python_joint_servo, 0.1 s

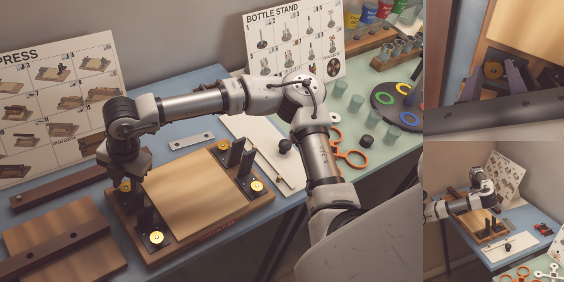R joints 29 101 -92 106 -79 85 131, 680 205 861, 0 0 -100, -80 -60 0, 36. Torso joints 559. Base. Camera 145 398 1666, 53 -41 -74, -50 -86 12
arm.servo_j([0.499, 1.767, -1.602, 1.856, -1.387, 1.488, 2.279])
arm.gripper.move(0.036)
torso.move(0.559)
base.move(0.000, 0.000, 0.000)

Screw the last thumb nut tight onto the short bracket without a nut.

arm.servo_j([0.498, 1.737, -1.573, 1.857, -1.413, 1.525, 1.797])
torso.move(0.557)
